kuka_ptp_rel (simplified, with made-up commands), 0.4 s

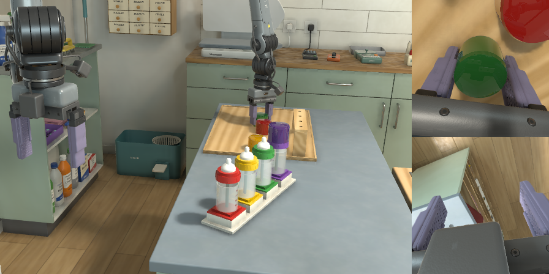R joints 1 1 30 114 0 -116 40, 369 -436 282, 0 0 -100, -94 -35 0, 94. L joints 34 75 -119 73 -5 4 -109, 126 617 30, 0 0 -100, -43 -90 0, 54. Torso joints 718. Base. Camera 1056 -884 605, -58 74 -35, 78 63 2

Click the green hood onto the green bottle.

L: PTP_REL {A1 5.71, A2 10.08, A3 2.10, A4 12.31, A5 -7.07, A6 -3.67, A7 -4.67}
L: GRIP(45.5)
